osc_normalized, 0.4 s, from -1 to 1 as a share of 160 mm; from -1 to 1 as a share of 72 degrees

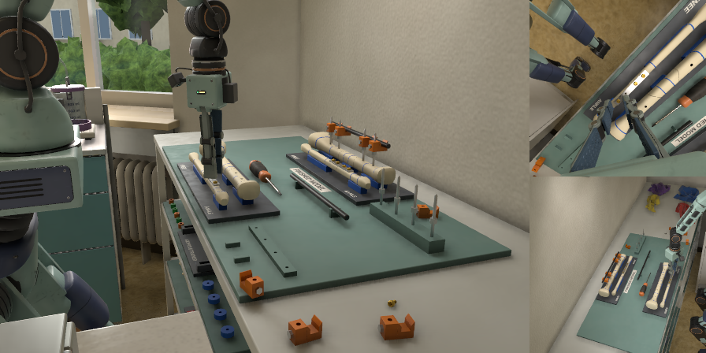R 345 66 95, 1 0 -100, 55 84 1, 24. Base. Camera 130 -842 357, 32 90 -29, 94 -34 0

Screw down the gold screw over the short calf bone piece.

[0.006, -0.002, -0.069, 0.000, 0.000, 0.000, 0.76, 0.000, 0.000, 0.000]
